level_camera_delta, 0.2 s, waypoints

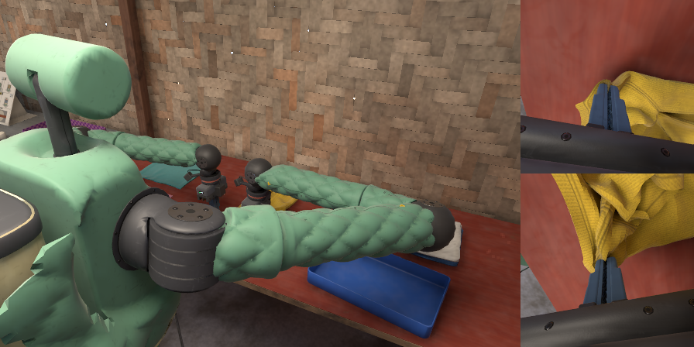R -19 782 1037, -8 100 4, 52 0 86, 3. L -155 782 1117, 7 100 -5, 51 0 86, 2. Base. Camera 1644, 0 49 87, 100 0 0

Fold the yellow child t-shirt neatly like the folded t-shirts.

R506485511500500500502 L507485510500500500502 B500500500
